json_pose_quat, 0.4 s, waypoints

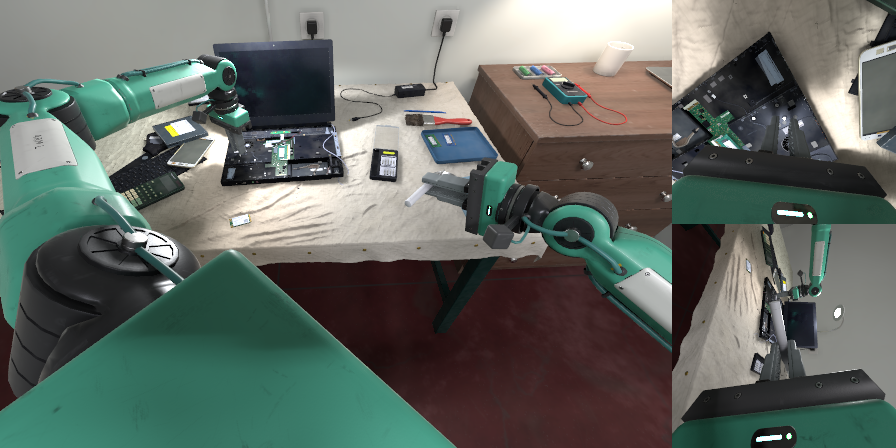R 510 198 224, 0 97 -26, 0 26 97, 11. L 474 755 50, 1 -2 -100, -11 99 -2, 15. Camera 112 55 578, 48 44 -76, 67 -74 0
{"right": {"position": [0.510, 0.198, 0.224], "rotation": [0.000, -0.002, -0.794, -0.608], "gripper": 0.011}, "left": {"position": [0.474, 0.755, 0.050], "rotation": [0.003, -0.057, 0.998, -0.010], "gripper": 0.015}}

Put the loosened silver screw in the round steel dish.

{"right": {"gripper": 0.000}, "left": {"position": [0.473, 0.755, 0.032], "rotation": [0.000, -0.061, 0.998, -0.007]}}
